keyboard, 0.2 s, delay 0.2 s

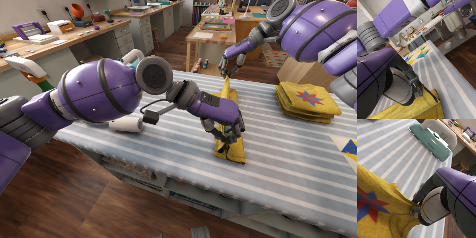R 215 261 482, 5 100 2, -97 4 26, 1, tips 16 42 122, 21 59 126, 4 58 124, -13 53 122. L 118 262 163, 38 92 -10, -89 39 24, 0, tips 16 -44 122, 20 -59 125, 4 -56 124, -12 -52 122. Base. Head -9 49. Camera 360, 0 75 66, 100 0 0

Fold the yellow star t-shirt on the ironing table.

R> a8 f10 w3 l1 x1 L> a8 f9 w3 l1
